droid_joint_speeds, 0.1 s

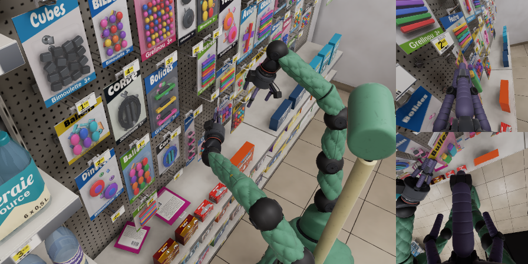R joints -25 19 -18 63 -23 108 4, 449 -203 696, 26 5 -97, 18 -98 0, 102. L joints -22 -4 42 78 -82 -37 59, 571 -134 595, 46 -89 2, -89 -46 2, 7. Torso joints 15. Camera -15 834 1557, 42 -59 -69, -81 -58 0

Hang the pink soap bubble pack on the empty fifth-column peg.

[0.00, 0.00, 0.00, 0.00, 0.00, 0.00, 0.00, 0.00, 0.09, 0.07, 0.13, -0.11, 0.19, -0.35, -0.05, 1.00, 0.000]
